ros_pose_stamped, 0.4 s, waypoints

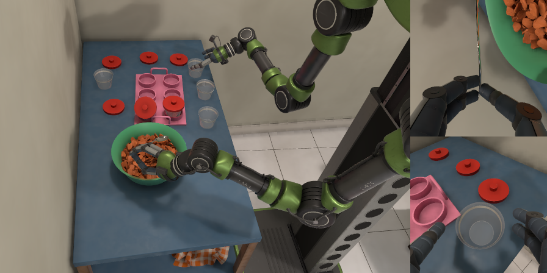R 360 -662 866, 60 -48 -64, -63 -78 0, 93, tips 0 -56 146, 12 55 147, -12 55 147. L 666 -87 959, 77 -61 -20, 9 42 -90, 0, tips 0 8 144, 12 -5 146, -12 -5 146. Base. Camera 674 610 1839, -20 -64 -75, -98 18 11
right_pose: {position: {x: 0.3603, y: -0.6619, z: 0.8664}, orientation: {x: 0.855, y: -0.302, z: 0.398, w: 0.139}}
right_gripper: {position: 0.0933}
right_thumb: {thumb_x: 0.0000, thumb_y: -0.0558, thumb_z: 0.1456}
right_index: {index_x: 0.0115, index_y: 0.0548, index_z: 0.1468}
right_middle: {middle_x: -0.0115, middle_y: 0.0545, middle_z: 0.1467}
left_pose: {position: {x: 0.6661, y: -0.0872, z: 0.9589}, orientation: {x: -0.193, y: 0.752, z: -0.503, w: 0.381}}
left_gripper: {position: 0.0000}
left_thumb: {thumb_x: 0.0000, thumb_y: 0.0083, thumb_z: 0.1438}
left_index: {index_x: 0.0115, index_y: -0.0053, index_z: 0.1457}
left_middle: {middle_x: -0.0115, middle_y: -0.0052, middle_z: 0.1455}
base: {forward: 0.0000, left: 0.0000, turn_left: 0.000}

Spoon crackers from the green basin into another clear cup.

right_pose: {position: {x: 0.3712, y: -0.6715, z: 0.8236}, orientation: {x: 0.855, y: -0.303, z: 0.398, w: 0.140}}
right_gripper: {position: 0.0877}
right_thumb: {thumb_x: 0.0000, thumb_y: -0.0548, thumb_z: 0.1456}
right_index: {index_x: 0.0115, index_y: 0.0518, index_z: 0.1469}
right_middle: {middle_x: -0.0115, middle_y: 0.0522, middle_z: 0.1467}
left_pose: {position: {x: 0.6659, y: -0.0876, z: 0.9590}, orientation: {x: -0.193, y: 0.752, z: -0.503, w: 0.380}}
left_thumb: {thumb_x: 0.0000, thumb_y: -0.0163, thumb_z: 0.1291}
left_index: {index_x: 0.0115, index_y: 0.0184, index_z: 0.1318}
left_middle: {middle_x: -0.0115, middle_y: 0.0177, middle_z: 0.1321}
